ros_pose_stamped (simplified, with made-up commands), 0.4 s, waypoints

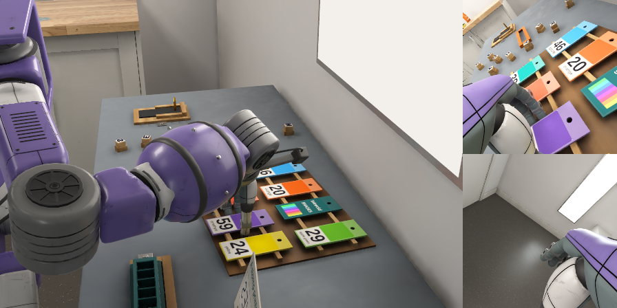R 355 -9 281, 0 0 -100, 100 0 0, 96, tips 15 -12 123, 21 106 124, 4 106 125, -13 107 122. L 110 524 19, 0 0 -100, 99 11 0, 48, tips 15 -14 125, 24 -77 126, 6 -77 125, -10 -40 66. Base. Camera 904 380 532, -89 15 -43, 18 98 -3
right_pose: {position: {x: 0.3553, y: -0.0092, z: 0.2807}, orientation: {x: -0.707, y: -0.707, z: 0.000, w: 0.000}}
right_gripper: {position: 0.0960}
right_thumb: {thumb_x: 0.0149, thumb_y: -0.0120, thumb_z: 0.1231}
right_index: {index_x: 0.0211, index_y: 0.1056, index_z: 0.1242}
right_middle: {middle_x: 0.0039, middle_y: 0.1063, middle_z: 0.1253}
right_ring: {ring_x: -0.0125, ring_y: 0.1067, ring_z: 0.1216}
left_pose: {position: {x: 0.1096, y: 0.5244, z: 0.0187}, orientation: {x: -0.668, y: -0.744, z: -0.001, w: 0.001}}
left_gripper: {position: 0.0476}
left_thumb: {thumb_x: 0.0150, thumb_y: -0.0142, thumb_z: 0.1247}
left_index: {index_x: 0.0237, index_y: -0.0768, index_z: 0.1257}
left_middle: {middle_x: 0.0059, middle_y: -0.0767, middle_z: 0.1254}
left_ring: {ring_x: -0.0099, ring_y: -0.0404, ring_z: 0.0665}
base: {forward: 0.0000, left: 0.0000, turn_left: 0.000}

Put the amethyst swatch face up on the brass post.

right_pose: {position: {x: 0.3553, y: -0.0090, z: 0.2807}, orientation: {x: -0.707, y: -0.707, z: 0.000, w: 0.000}}
left_pose: {position: {x: 0.1093, y: 0.5243, z: 0.0188}, orientation: {x: -0.668, y: -0.744, z: 0.000, w: 0.001}}
left_gripper: {position: 0.0315}
left_thumb: {thumb_x: 0.0150, thumb_y: -0.0228, thumb_z: 0.1237}
left_index: {index_x: 0.0238, index_y: -0.0742, index_z: 0.1248}
left_middle: {middle_x: 0.0061, middle_y: -0.0734, middle_z: 0.1244}
left_ring: {ring_x: -0.0099, ring_y: -0.0404, ring_z: 0.0635}
base: {forward: -0.0001, left: -0.0002, turn_left: 0.000}
